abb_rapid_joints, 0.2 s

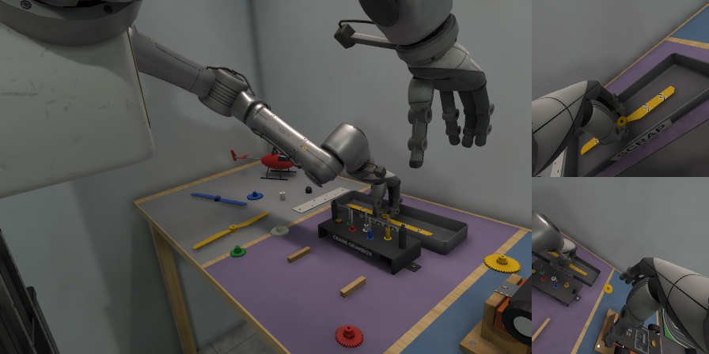R joints 57 72 -54 135 -129 82 -104, 483 -216 273, 0 0 -100, 100 0 0, 104, tips 9 -10 133, 25 112 135, 7 113 135, -11 113 131. L joints 60 25 -95 86 21 -64 101, 654 9 20, 0 1 -100, -100 -1 0, 15, tips 16 -37 134, 26 -68 135, 7 -67 135, -11 -47 60. Torso joints 813. Base. Camera 37 -474 424, 49 80 -34, 83 -55 -12
T_ROB_R: MoveAbsJ [57.2,72.0,-54.3,135.4,-128.8,82.2,-103.6], vmax, fine, tool0;
T_ROB_R: g_MoveTo 103.7;
T_ROB_R: Set_thumb [8.8,-10.0,133.1];
T_ROB_R: Set_index [24.9,112.2,134.9];
T_ROB_R: Set_middle [6.5,112.7,135.3];
T_ROB_R: Set_ring [-11.4,113.1,131.3];
T_ROB_L: MoveAbsJ [59.5,25.3,-94.5,86.1,21.1,-64.0,100.6], vmax, fine, tool0;
T_ROB_L: g_MoveTo 14.6;
T_ROB_L: Set_thumb [16.3,-36.8,133.8];
T_ROB_L: Set_index [25.6,-67.8,135.2];
T_ROB_L: Set_middle [6.7,-67.3,135.1];
T_ROB_L: Set_ring [-11.0,-46.6,60.1];
Set_torso [812.9];
Set_base [0.0,0.0,0.0];

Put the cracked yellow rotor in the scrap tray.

T_ROB_R: MoveAbsJ [57.2,72.0,-54.3,135.3,-128.8,82.1,-103.7], vmax, fine, tool0;
T_ROB_L: MoveAbsJ [59.4,25.2,-94.5,85.8,21.0,-63.8,100.6], vmax, fine, tool0;
T_ROB_L: g_MoveTo 15.9;
T_ROB_L: Set_thumb [16.4,-36.0,133.7];
T_ROB_L: Set_index [25.5,-68.9,135.2];
T_ROB_L: Set_middle [6.7,-68.3,135.1];
T_ROB_L: Set_ring [-10.9,-46.3,60.2];
Set_base [0.0,0.2,0.0];
